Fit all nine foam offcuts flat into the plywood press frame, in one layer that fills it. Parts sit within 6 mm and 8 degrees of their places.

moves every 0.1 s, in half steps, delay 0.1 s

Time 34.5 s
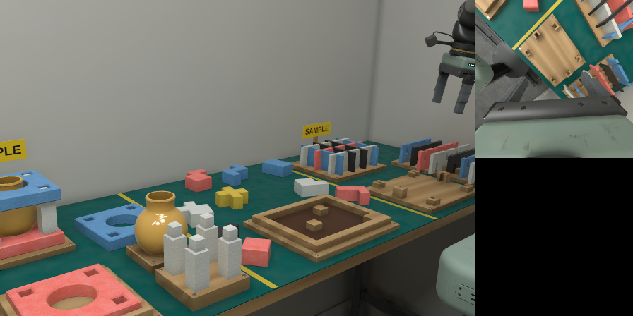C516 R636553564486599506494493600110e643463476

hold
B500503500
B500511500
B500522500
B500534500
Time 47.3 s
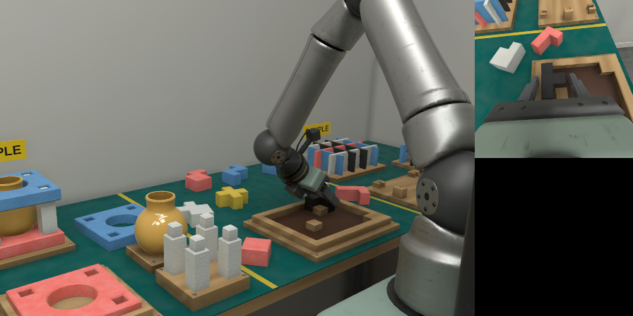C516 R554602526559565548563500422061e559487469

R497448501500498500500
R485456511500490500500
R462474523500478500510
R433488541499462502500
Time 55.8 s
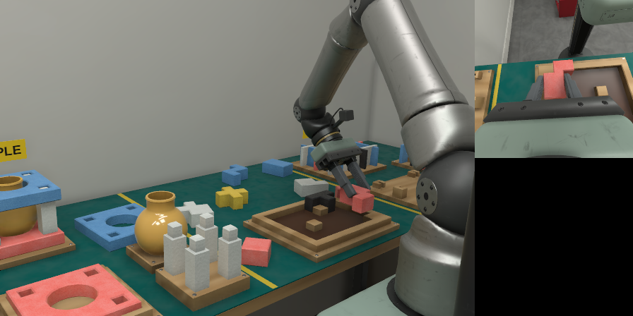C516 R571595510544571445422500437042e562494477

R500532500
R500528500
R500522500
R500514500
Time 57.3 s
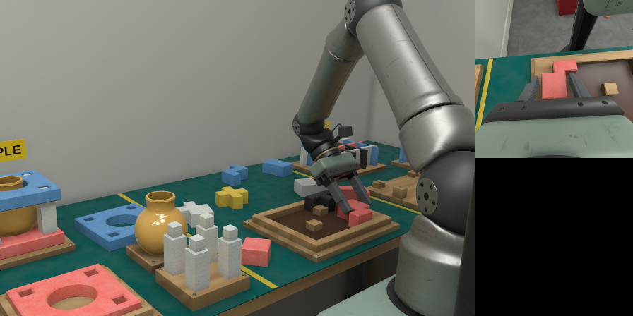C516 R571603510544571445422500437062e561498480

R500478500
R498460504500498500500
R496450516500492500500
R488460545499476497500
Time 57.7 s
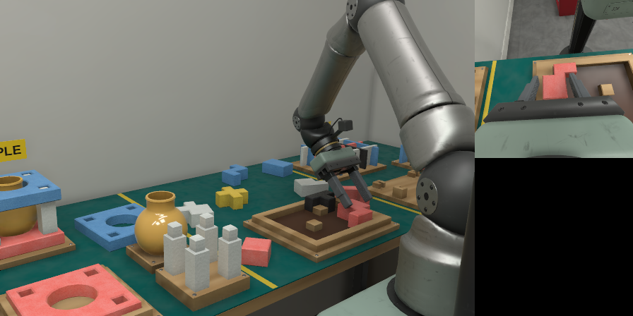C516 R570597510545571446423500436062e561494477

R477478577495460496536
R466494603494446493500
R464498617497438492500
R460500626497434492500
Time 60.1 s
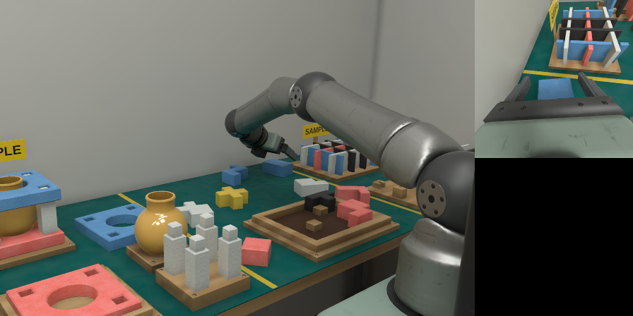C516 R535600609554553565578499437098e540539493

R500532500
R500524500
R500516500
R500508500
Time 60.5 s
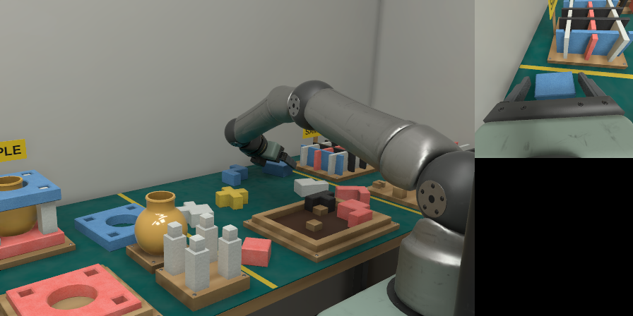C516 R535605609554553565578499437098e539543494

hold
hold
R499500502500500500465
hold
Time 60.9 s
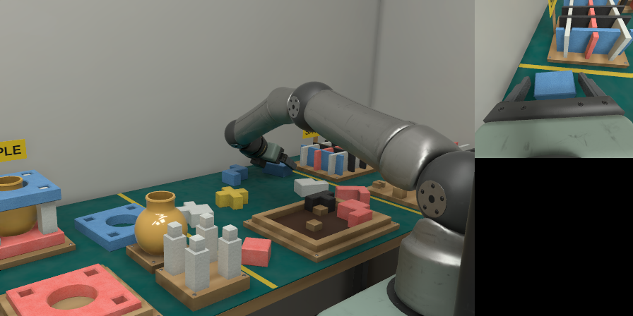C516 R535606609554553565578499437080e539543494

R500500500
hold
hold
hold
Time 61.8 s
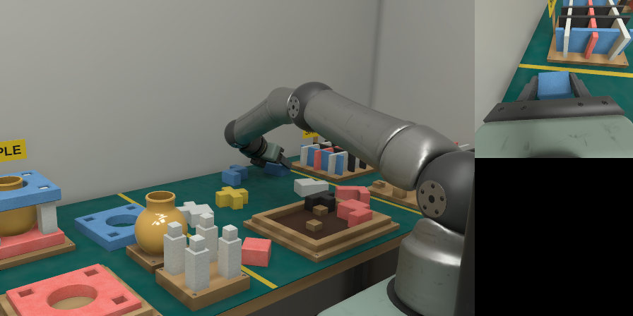C516 R535605608555553564576499435064e539541493

R514442415500534500509
R515432391500544500500
R520438378500550500500e493426471
R518458373498554499500
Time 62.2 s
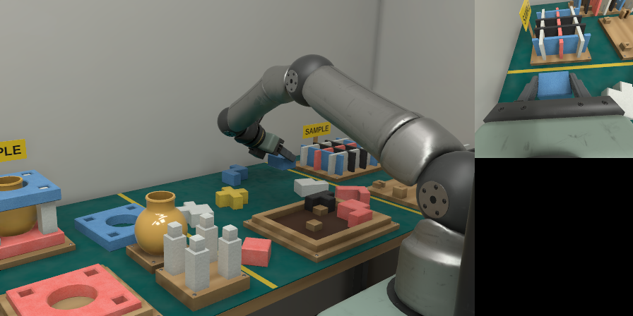C516 R538593588570553548557500417063e536523486

R519478371498554499500
R514494372498554499500
R515496370500554500500
R515500370500554500500
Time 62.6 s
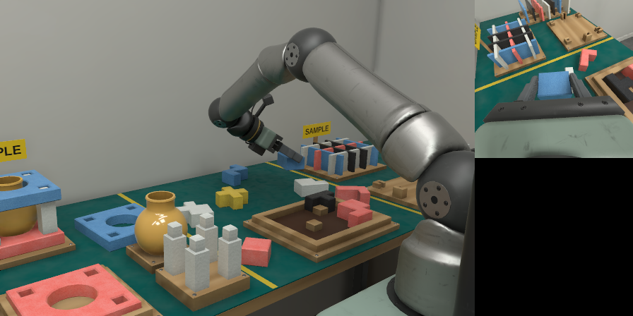C516 R541588561583553517521500402064e535514481

R513500369498554499500
R511500370498554499500
R510500372498554499500
R510500372498552499500
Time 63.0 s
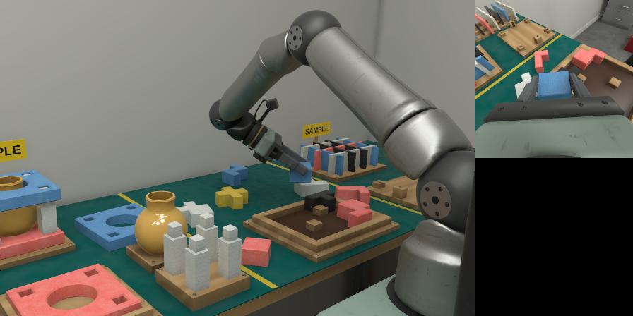C516 R544588533583553485482500402063e537507477

R508500371500552500500e526460485
R506500372500554500500
R507500375497554501500
R505504379497552501500
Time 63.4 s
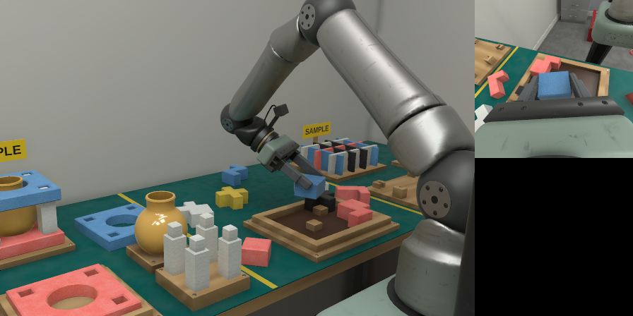C516 R546588505571553454446500416063e542497473

R504506391500546500500
R502514423500534500500
R500518454500522500500
R500516478
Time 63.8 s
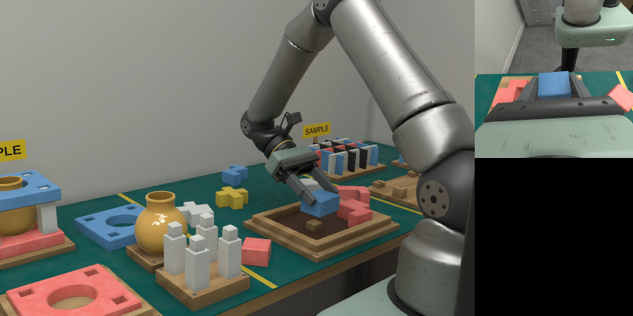C516 R547590485555553436424500435063e546492470

R500510494
hold
hold
hold
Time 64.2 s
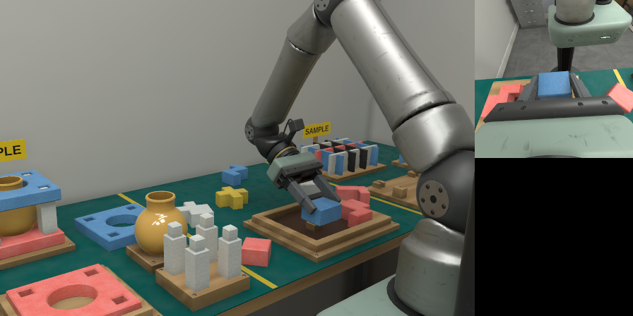C516 R547592483553553434422500437063e546493470

R499504497
R499508497
R499516497
R500524500500502500500
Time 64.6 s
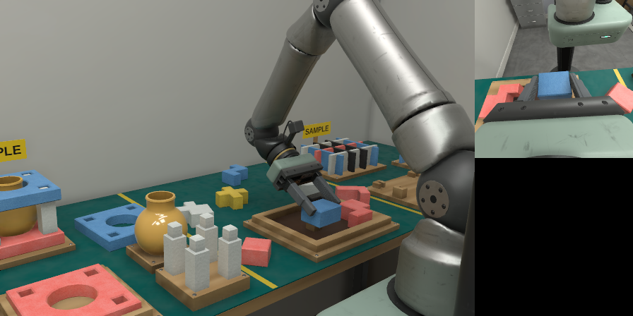C516 R547594483553553434422500437063e545494471

R500528500
R500530500
R500528500
R500522500
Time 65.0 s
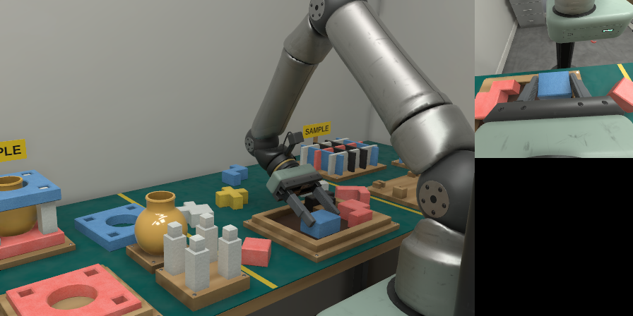C516 R547600483553553434422500438063e544498474

R500514500
R500508500
hold
hold
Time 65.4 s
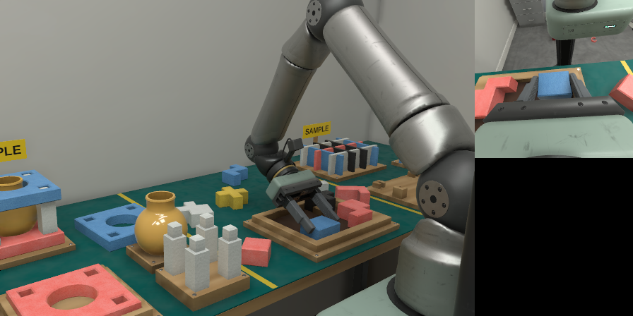C516 R547602483553553434422500438063e543499475

R500500500500500500524
hold
hold
hold
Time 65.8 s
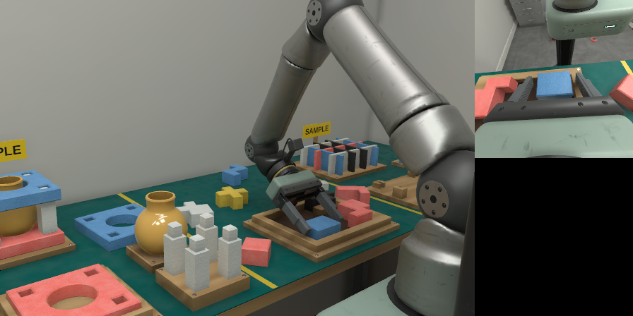C516 R547602483553553434422500438087e543499475

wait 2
R500492500
R499478502499498502500
R495458513499492502500
R487448531502486501500
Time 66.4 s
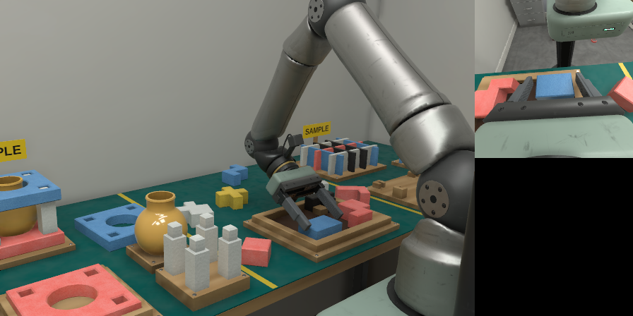C516 R546597484554553435423499436087e544496473

R472458562504470502500
R460476592505456504484
R451492612504448506500
R449500617504444506500
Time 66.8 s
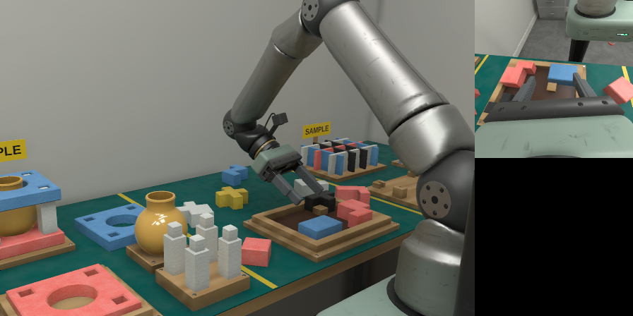C516 R538591502569557455445500416071e539499472

R446504620504440506500
R445504622503440508500
R442504623503442508500
R440504622501442507500
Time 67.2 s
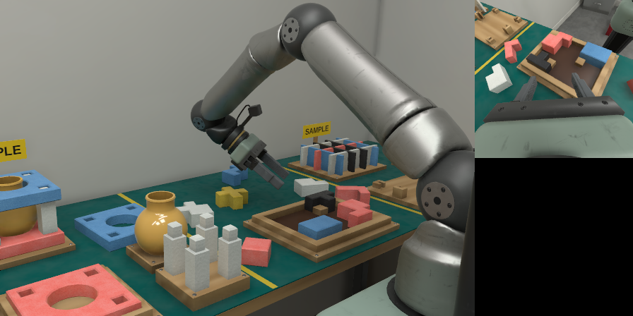C516 R526591529578562489486500401071e531509475

R438504622501440509500
R440504622501440509500
R438504622499440508500
R437504621499440508500
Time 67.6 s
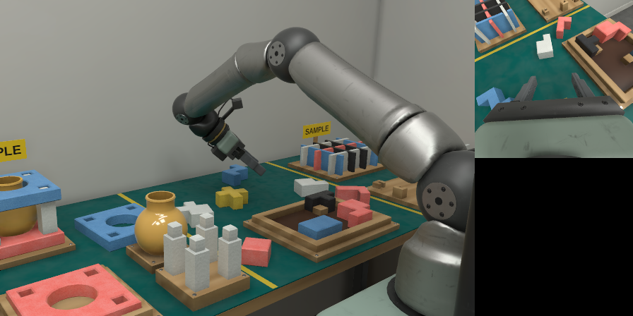C516 R513592555571567521529499404071e526520479

R436506618499442508500
R440510607498446506500
R455518583498458506500
R471522553500472504500
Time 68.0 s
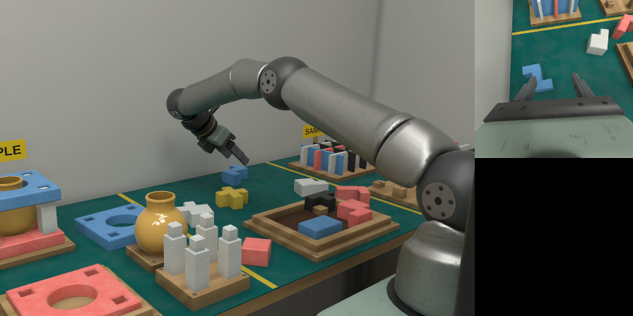C516 R501594577556571544562499422071e524533483

R487518527501486503500
R495512511
R499508502500498500500
R500504500
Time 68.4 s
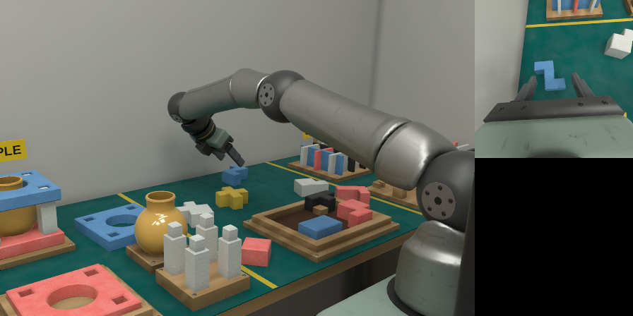C516 R499597581552571547567500426071e524537484

hold
hold
R500508500
R500518500
R498530499
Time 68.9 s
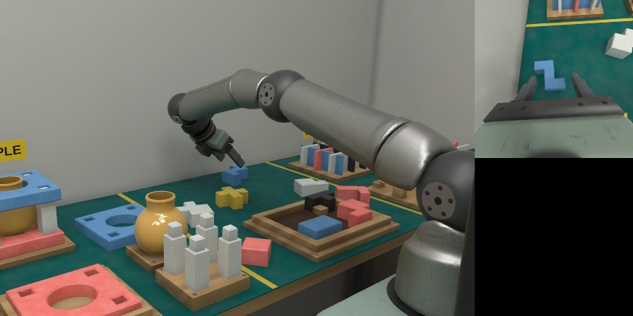C516 R499598581552571548567500426071e524537484

R499534497
R501532498
R500524500
R500514500
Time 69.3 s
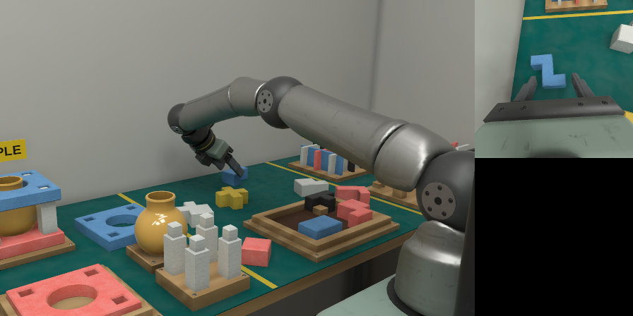C516 R499604580552571548567500426071e523541484

R500508500
hold
hold
R500500500500500500470
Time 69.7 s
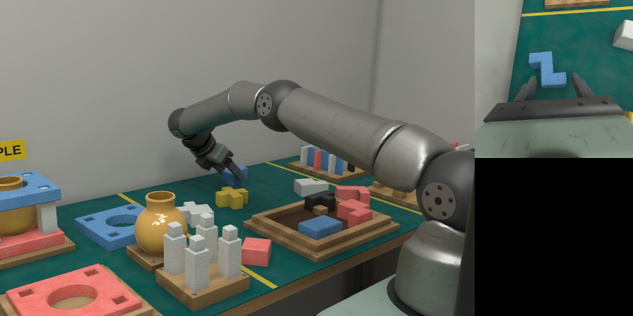C516 R499606580552571548567500426071e523541484

hold
hold
hold
hold
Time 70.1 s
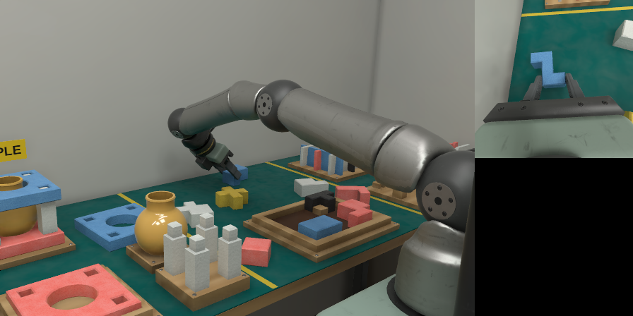C516 R499606580552571548567500426046e523541484

hold
hold
hold
R505494493
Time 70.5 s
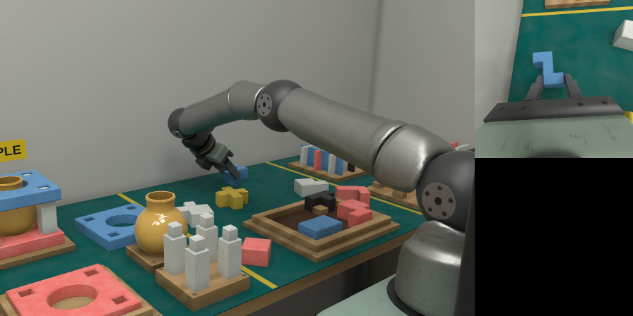C516 R499606580552571548567500426043e523541484

R513484484e515452500
R530462465
R548444446500502500500
R563432427
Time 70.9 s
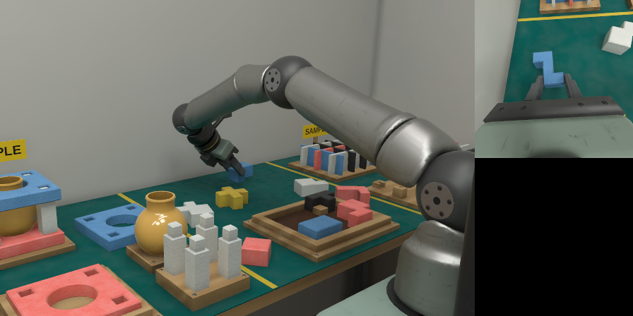C516 R505598573552571548567500426042e528522481

R573438418500504500497
R578454411500504500496
R576476410498504499508
R576492412e543426453
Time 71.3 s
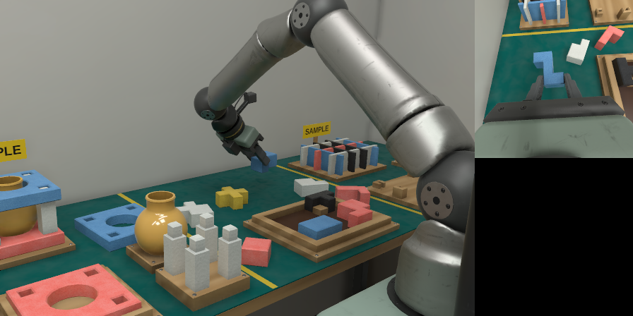C516 R521589554553570547566501425041e538496469

R576498412e543436455
R576500412498504499500
R563500427
R533502462
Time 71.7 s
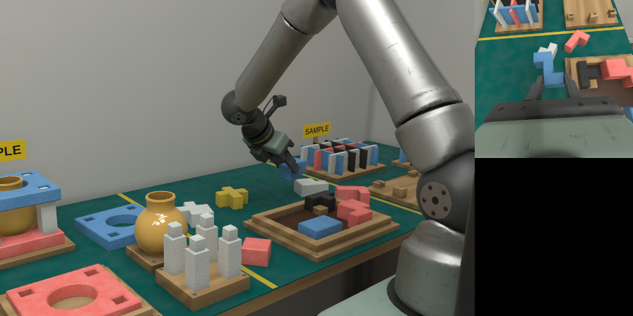C516 R537588536554571546565500424041e546483459

R508502492500502500490
hold
hold
R500500500
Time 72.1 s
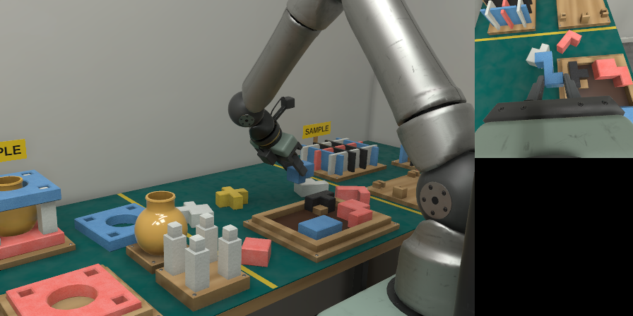C516 R538588535554571545564500423037e547483459

R500500500500500500504
hold
hold
hold
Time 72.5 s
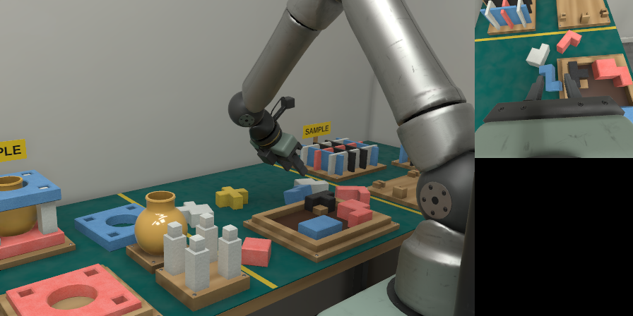C516 R538588535554571545564500423041e547483459

hold
hold
hold
hold
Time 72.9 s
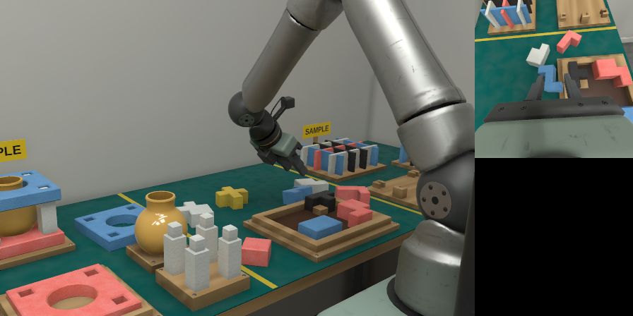C516 R538588535554571545564500423041e547483459

hold
R500502500499500497530
R497504501496502494500
R491510505493506486500
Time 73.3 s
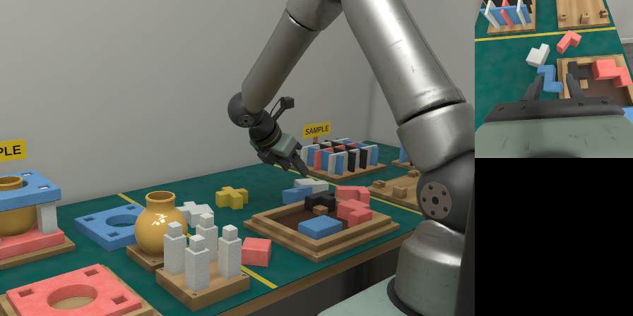C516 R538589535556570544563498423071e546484460

R488516508488508478500
R488518508485510474500
R489516506486510477500
R490512504489506485500
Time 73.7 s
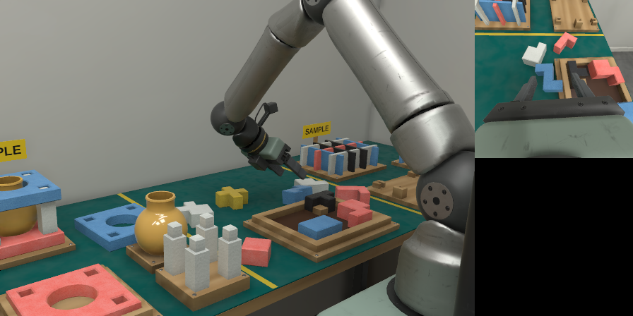C516 R535592536570563533556479420071e538494467

R495508502495504491500
hold
hold
hold
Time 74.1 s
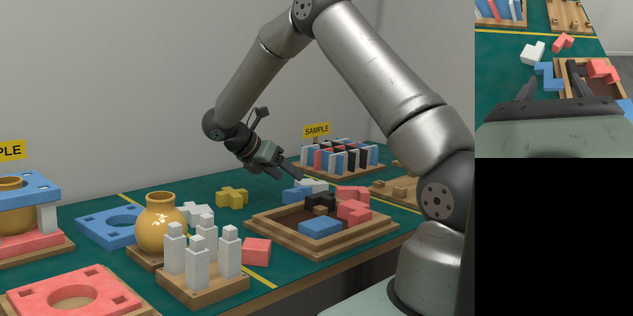C516 R535593537573561530553475419071e536497469

R501506503502504505500
R502514505502506510500
R504520502503504508500
R506526496501502503500
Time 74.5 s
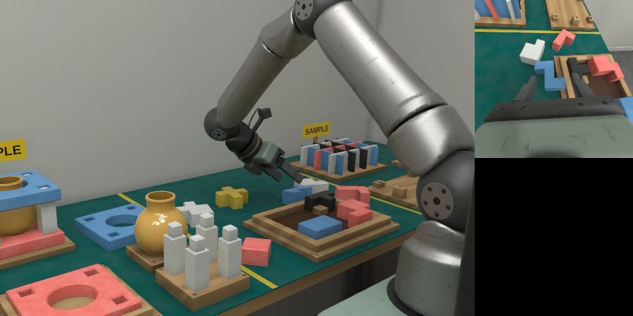C516 R535596537571564529552479417071e537497470

R505530493
R506530496
R504524495
R502518496
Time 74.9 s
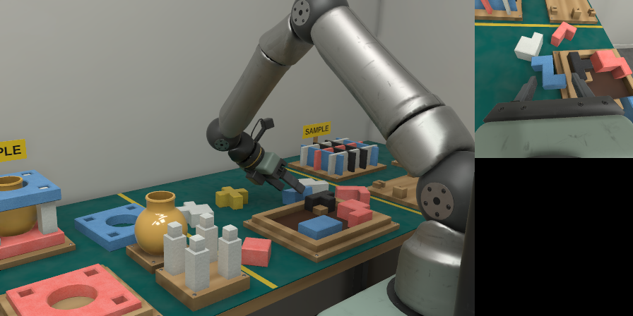C516 R536602536571564529552479417071e536500471

R501510498
hold
hold
R500500500500500500470
hold
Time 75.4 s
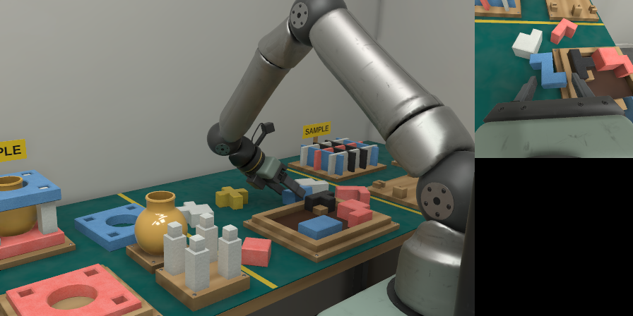C516 R536603536571564529552479417071e535500471

hold
hold
hold
hold
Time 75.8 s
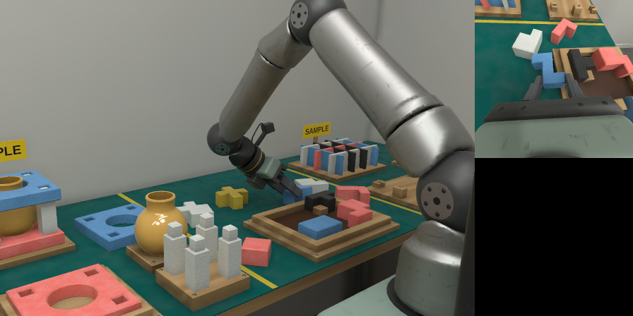C516 R536603536571564529552479417045e535501471

hold
hold
R500494500
R501484498
R502464496
